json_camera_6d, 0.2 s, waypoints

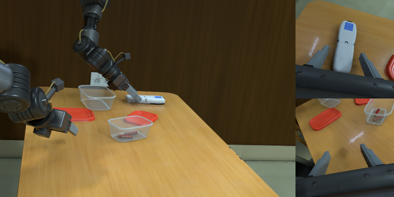R -239 80 1137, 15 31 94, 96 18 -22, 76. L -46 -13 1628, 67 64 37, 23 30 -93, 77. Camera 474, 11 -95 -28
{"right": {"position": [-0.239, 0.080, 1.137], "rotation": [0.232, -0.933, 0.276, 0.961, 0.175, -0.216], "gripper": 0.076}, "left": {"position": [-0.046, -0.013, 1.628], "rotation": [0.708, -0.704, -0.051, 0.230, 0.298, -0.926], "gripper": 0.077}}

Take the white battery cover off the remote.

{"right": {"position": [-0.239, 0.080, 1.137], "rotation": [0.241, -0.930, 0.276, 0.956, 0.179, -0.231], "gripper": 0.076}, "left": {"position": [-0.046, -0.013, 1.628], "rotation": [0.708, -0.705, -0.046, 0.237, 0.298, -0.925], "gripper": 0.037}}
